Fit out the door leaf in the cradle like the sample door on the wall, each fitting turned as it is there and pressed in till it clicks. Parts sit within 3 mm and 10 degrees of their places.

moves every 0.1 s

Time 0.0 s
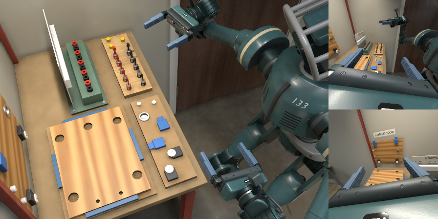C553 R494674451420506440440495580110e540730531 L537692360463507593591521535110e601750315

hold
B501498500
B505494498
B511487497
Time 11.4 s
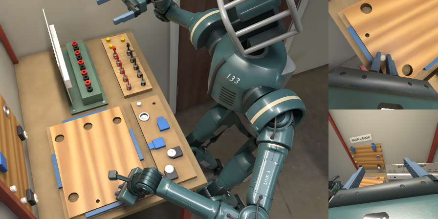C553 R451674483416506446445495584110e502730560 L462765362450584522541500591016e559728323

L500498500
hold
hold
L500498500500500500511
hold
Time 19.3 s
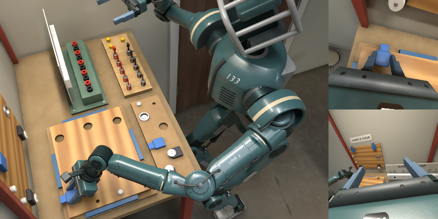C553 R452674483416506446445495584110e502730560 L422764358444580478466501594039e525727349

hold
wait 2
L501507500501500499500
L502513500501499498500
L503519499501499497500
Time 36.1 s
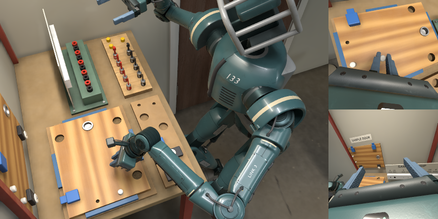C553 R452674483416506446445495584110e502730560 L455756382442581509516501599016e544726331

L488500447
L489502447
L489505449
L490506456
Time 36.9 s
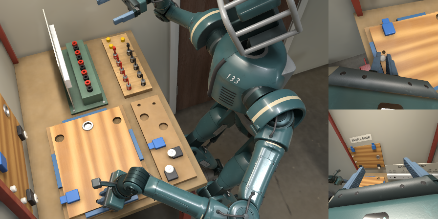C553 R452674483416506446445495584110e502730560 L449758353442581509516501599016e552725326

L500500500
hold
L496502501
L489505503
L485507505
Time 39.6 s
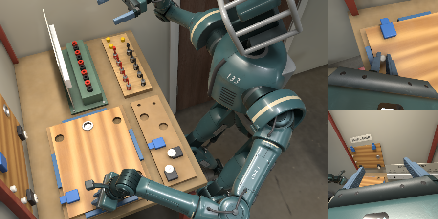C553 R452674484416506446445495584110e502730560 L442765355442581509515501599016e547727329

hold
L500498500500500500500
hold
hold
L500498500500500500511
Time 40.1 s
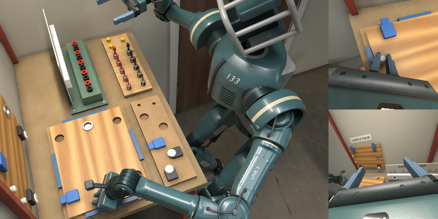C553 R451674483416506446445495584110e502729560 L442765355443582509516500599016e547727329

hold
hold
hold
R500501499500499500460 L501500500
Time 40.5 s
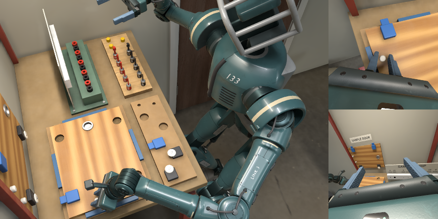C553 R452674483416506446445495584110e502730560 L442764355443581509516500599027e546727329

R502502492502496501460 L501492500
R505505484504493502460 L501482500
R511509470507486503460 L504471498
R515514458511479504463 L510464496500499500533
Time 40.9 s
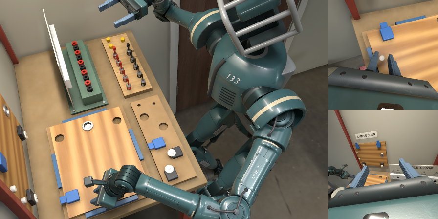C553 R454676476423508437436489576081e502729559 L443757355443581509516501599027e547724328

R518517454513476505500 L522461492500497500500
R519519453514475506500 L533462488500495501500
R520520454515475505500 L541464484500494501500
R520521457516475505500 L544470483500494500500
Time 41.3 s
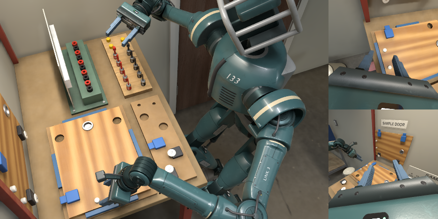C553 R461684456449519416416470545053e496726556 L456741350441581505509501600058e557718322

R521522459516475505500 L545482483500494500500
R521523462517475504500 L545493483500494500500
R521524464517476504500 L546500482500494500500
R521525466517476503500 L545501482500493500500
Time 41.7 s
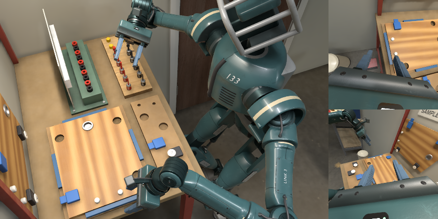C553 R470694440479538410409458503053e484727542 L475736342440580499500501600060e576715316

R521526468517476503500 L544501484500494500500
R521526470516476502500 L540501485500495500500
R522527472516476502500 L530500488500496500500
R522527474516476502500 L519500493500497499500
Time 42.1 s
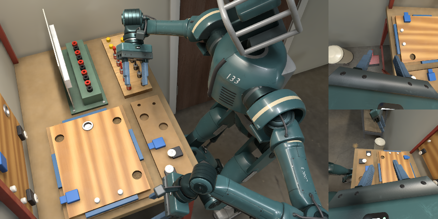C553 R479706426509559420417460461053e475725524 L492736335440580494491501600060e594711316

R521528476516476501500 L509501497
R521529478516476500500 L503501499
R522529479515475500500
R522530480514475500500
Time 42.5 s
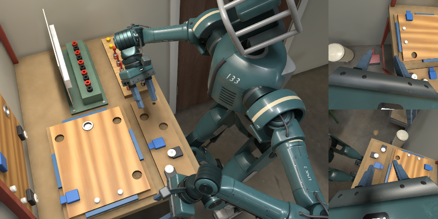C553 R489718416534576444439473426053e470723505 L495736334441580493490501600060e597711316

R522531482514474500500
R522532484513474500500
R523532485511473500500e503492463
R523533486510473499500e503485468
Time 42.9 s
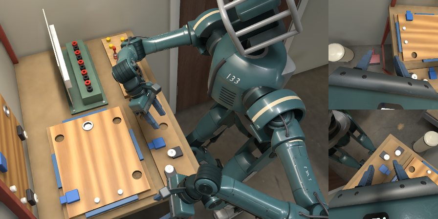C553 R499732409550584477474490404053e471722487 L494736334441580493490501600060e597710316

R522534487508473500500e505485467
R521536488506472500500e509493465
R521535490504472500500e511495467
R519533491502474501500e511495471
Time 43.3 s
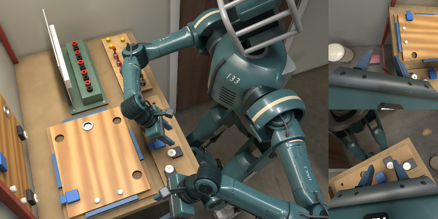C553 R507745404554584505510499401053e474718472 L494736334441580493490501600060e597710316

R514525494500481501500e508494480
R509516496499488501500e505494488
R504507498499494501500e502495496
hold
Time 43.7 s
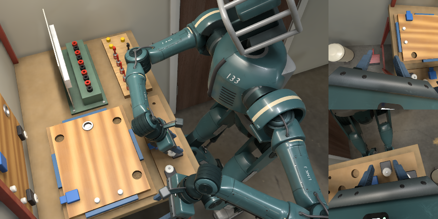C553 R512755401549585519535500407053e477715466 L494736335441580493490501600060e597710316

hold
R500500500
R500501500
R500506499
R501512499
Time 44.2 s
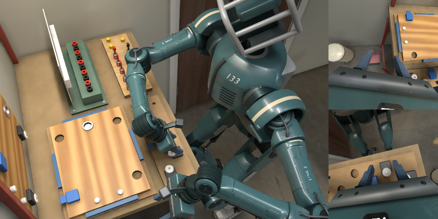C553 R512756401549585519535500406053e477716465 L494736334441580493490501600060e597711316

R501520499501499500500
R501524499
R501522499
R500515500500500500460
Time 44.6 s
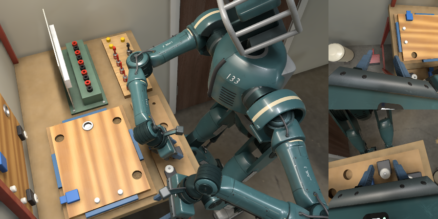C553 R513765401549585520536501407053e478720465 L494736334441580493490501600060e597711316

R500508500499500500460
R500503500499500500460
R500500500500500500460
R500500500500500500490
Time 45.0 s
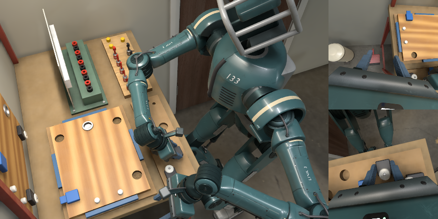C553 R513767401549585520536500407039e478721465 L494736334441580493490501600060e597711316

R500500500500500500490
R500498500500500500490
R500491500
R500482500500501500500
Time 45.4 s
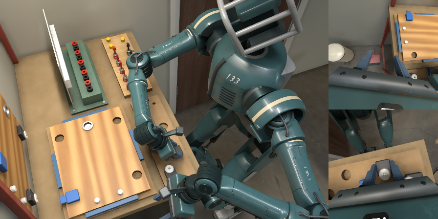C553 R513765401549585519536500407039e478721465 L494736334441580493490501600060e597711316

R499473499500502500500
R498470498500505500500
R497480495500513500500
R495491492500522500500
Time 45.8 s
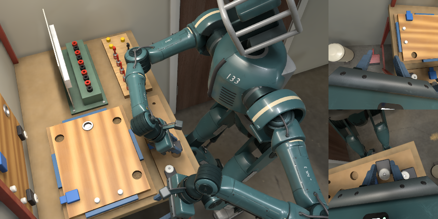C553 R512755400550585514527500404039e477716466 L495736334441580493490501600060e597711316

R494498491500528500500
R492500490500530500500
R491500489500531500500
R491500488500531500500
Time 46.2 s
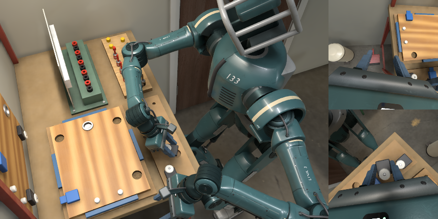C553 R508755395551585489478501403038e473716474 L494736334441580493490501600060e597711316

R491501489500532500500
R490501489500532500500
R489500490499531500500
R489499490499531500500e495490516
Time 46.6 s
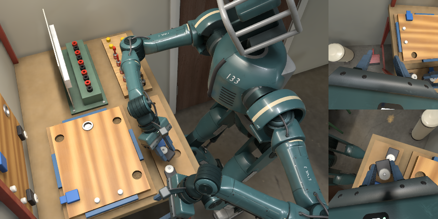C553 R504755390541585466436500423038e471716482 L494736334441580493490501600060e597711316

R489500490500532500500e496488513
R488500490500532501500e498490507
R488500491500531501500e498489506
R488500492500531500500e499488502 Le500500500
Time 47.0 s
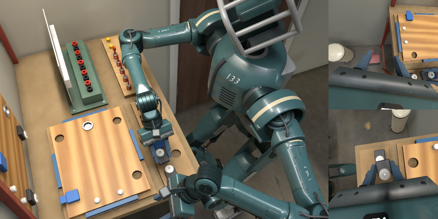C553 R499755386520585451408499460038e470711486 L495736335441580493490501600060e597711316

R488500492500532500500
R488499492500532500500
R487500493500532500500
R487500493500532500500
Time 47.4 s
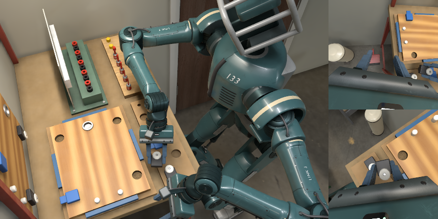C553 R493755383496585447400500507038e470706483 L494736334441580493490501600060e597710316

R488500494500532500500
R487500495500532500500
R487500495500532500500
R488500495500532500500
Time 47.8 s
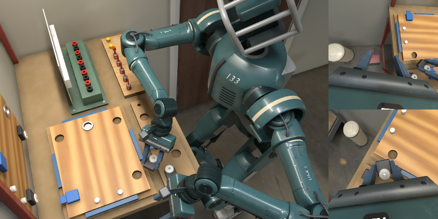C553 R488755381475585453411500546038e473704475 L494736334441580493490501600060e597710316

R489499495500532500500
R489500496500532500500
R489503497500531501500
R490506497500529501500
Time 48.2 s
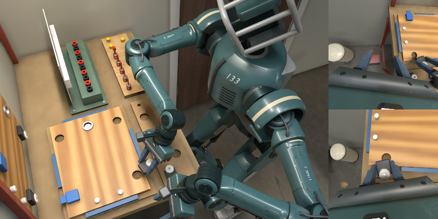C553 R483756379455585472446499584038e477704464 L494736334441580493490501600060e597710316

R492506498500523500500
R495505499500516500500
R498503500500508500500
hold
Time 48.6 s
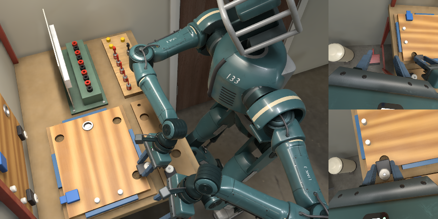C553 R481757378450585482465499594038e481705458 L494736334441580493490501600060e597710316

hold
R492504498
R485507496
R485508497
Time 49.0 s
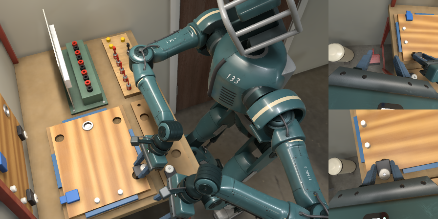C553 R478759377451585482464499593038e481706458 L494736334441580493490501600060e597710316

R489507498499499500500
R494508499
R499509500
R501508499
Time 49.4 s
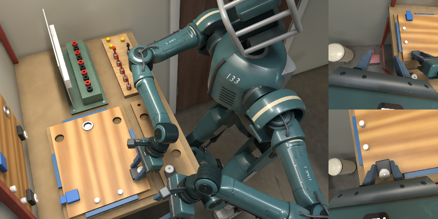C553 R475763377451585481464500593038e480708459 L494736334441580493490501600060e597710316

R500508500
hold
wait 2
R501506501501500499500
R501510502502500499500
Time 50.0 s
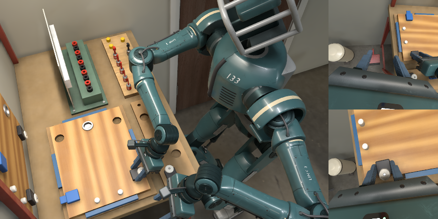C553 R475764377451585480464500593038e480709459 L495736335441580493490501600060e597710316

R501514502502500498500
R501518502503500497500
R501521503
R501523503
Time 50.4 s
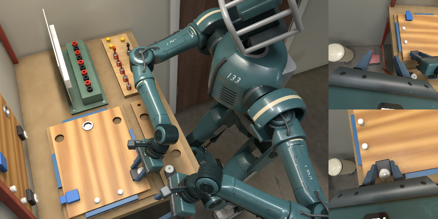C553 R475764377451585480464501593038e480710459 L495736335441580493490501600060e597710316

R501524503504500497500
R501523503
R501516502503500497500
R501508501502500498500
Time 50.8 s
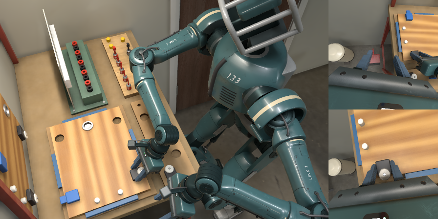C553 R475764377450585480464500593038e480710459 L495736335441580493490501600060e597710316

R501503501501500499500
R500499500e500494500
R500498500
hold
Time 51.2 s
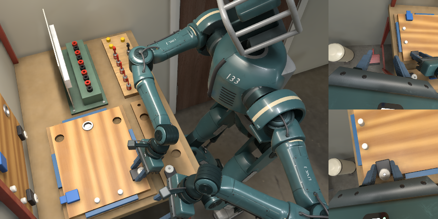C553 R475764377450585481464500593039e480708459 L494736334441580493490501600060e597710316

hold
R500500500500500500500 L500500500
hold
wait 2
R500500500500500500510
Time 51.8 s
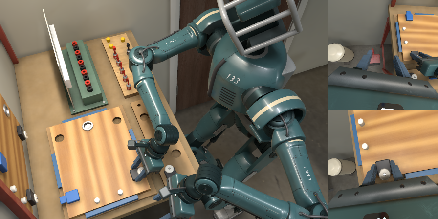C553 R475764377450585480464500593039e480708459 L494736334441580493490501600060e597710316

hold
hold
hold
R500496500
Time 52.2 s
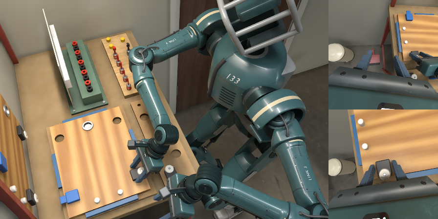C553 R475764377450585480464500593049e480708459 L494736334441580493490501600060e597710316

R501485500
R502477500501498500500
R505481500501494500500
R508489499500487499504
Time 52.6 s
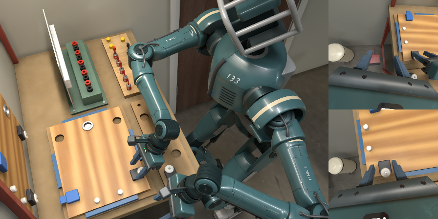C553 R476757377451585479460499592049e480704459 L494736334441580493490501600060e597710316

R514496499500478499500
R518499499500472500500
R521500498500470500500
R521501498500469500500
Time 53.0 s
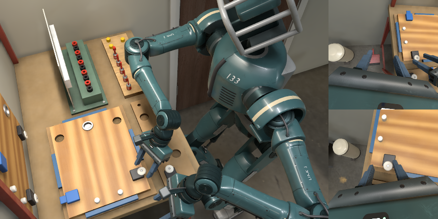C553 R483755376463585462429500570053e476704466 L494736334441580493490501600060e597710316

R522501499500469500500
R522501499500469499500
R522500500500469499500
R522500500500469500500
